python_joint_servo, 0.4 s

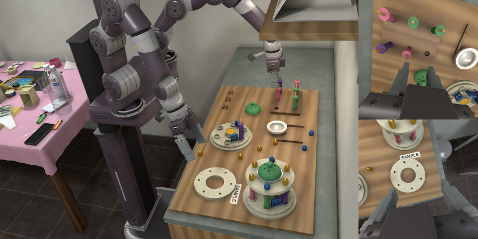R joints 22 -3 32 132 0 -5 -20, 348 -304 197, 37 -15 -92, -7 -99 13, 94. L joints 4 39 20 77 1 39 -1, 541 220 141, 7 -1 -100, 6 -100 1, 39. Torso joints 804. Base. Camera 673 -1109 944, -34 74 -58, 94 31 -14
right.servo_j([0.383, -0.049, 0.555, 2.306, 0.004, -0.082, -0.344])
right.gripper.move(0.094)
left.servo_j([0.071, 0.689, 0.352, 1.352, 0.020, 0.680, -0.022])
left.gripper.move(0.039)
torso.move(0.804)
base.move(0.000, 0.000, 0.000)

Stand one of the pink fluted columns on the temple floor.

right.servo_j([0.384, -0.049, 0.555, 2.307, 0.006, -0.082, -0.347])
left.servo_j([0.132, 0.752, 0.327, 1.283, 0.009, 0.710, -0.018])
